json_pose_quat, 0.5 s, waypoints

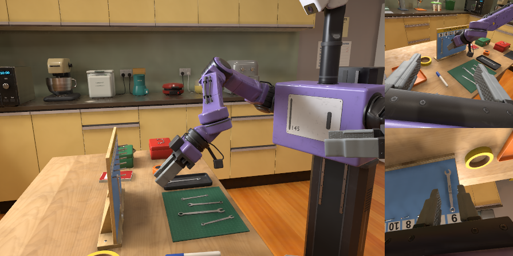R 680 -78 913, 65 -28 -70, 40 92 0, 31. L 525 291 1068, 44 -89 -14, -90 -43 -10, 94. Base. Camera 1012 544 1216, -56 -80 -23, -82 58 -2
{"right": {"position": [0.680, -0.078, 0.913], "rotation": [0.379, 0.187, 0.903, -0.079], "gripper": 0.031}, "left": {"position": [0.525, 0.291, 1.068], "rotation": [0.318, 0.622, -0.427, 0.574], "gripper": 0.094}, "base": [0.000, 0.000, 0.000]}

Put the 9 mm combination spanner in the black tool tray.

{"right": {"position": [0.765, -0.119, 0.811], "rotation": [0.378, 0.187, 0.903, -0.079]}}
